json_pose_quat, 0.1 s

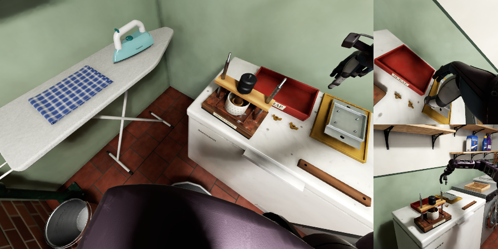R 540 -326 259, 0 1 -100, 92 -40 -1, 44, tips 13 11 105, 20 67 105, 5 68 105, -9 34 55, -18 33 50. Base. Head 15 60. Camera 115 14 553, 47 13 -87, 27 -96 0
{"arm": {"position": [0.540, -0.326, 0.259], "rotation": [0.004, -0.836, -0.549, 0.000], "gripper": 0.044, "thumb": [0.013, 0.011, 0.105], "index": [0.020, 0.067, 0.105], "middle": [0.005, 0.068, 0.105], "ring": [-0.009, 0.034, 0.055], "little": [-0.018, 0.033, 0.050]}, "base": [0.000, 0.000, 0.000], "head": [0.269, 1.056]}

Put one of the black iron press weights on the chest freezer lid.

{"arm": {"position": [0.561, -0.276, 0.279], "rotation": [0.003, -0.837, -0.547, -0.001], "thumb": [0.012, 0.010, 0.104]}}
